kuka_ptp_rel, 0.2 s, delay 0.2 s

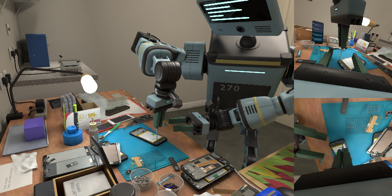R joints -30 140 57 90 -74 86 -19, 558 -305 847, -10 -17 -98, 88 -48 -1, 8. L joints 120 -4 -118 89 -37 -44 -48, 521 -253 837, 51 -86 0, -86 -51 0, 60. Torso joints 287. Camera 1233 -104 1169, -90 -33 -30, -34 94 0

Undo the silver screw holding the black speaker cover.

R: PTP_REL {A1 0.20, A2 -0.37, A3 -1.15, A4 -3.21, A5 5.20, A6 -0.16, A7 18.85}
R: GRIP(0.3)
L: PTP_REL {A1 0.28, A2 0.03, A3 0.09, A4 0.19, A5 0.28, A6 -0.01, A7 -0.18}
SET_torso({t1 -1.7})
